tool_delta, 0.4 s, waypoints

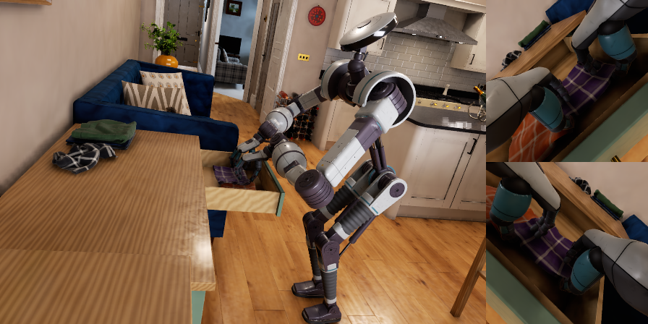R 99 713 1815, -10 99 -3, -90 -11 -42, 39, tips 21 28 153, 30 87 155, 6 88 154. L 127 710 1681, -10 99 -2, 99 10 -9, 39, tips 21 -28 153, 30 -87 154, 6 -87 154. Base. Camera 1436, 5 35 93, 99 -15 0

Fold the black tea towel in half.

R496532366508501500501t500500500i500500500 L477475369491503501499t500500500i500500500m500500500 B500500500
